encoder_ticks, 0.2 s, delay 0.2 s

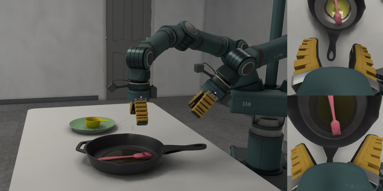R joints 35 61 25 44 -42 74 -128, 659 -496 138, 0 0 -100, -90 -43 0, 87. L joints -19 81 35 50 -30 40 -38, 635 -319 179, 12 -63 -76, -98 -19 0, 61. Torso joints 76. Camera 1555 -266 413, -95 -23 -21, -24 97 2
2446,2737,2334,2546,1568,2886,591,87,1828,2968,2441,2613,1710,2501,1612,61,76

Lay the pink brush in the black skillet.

done
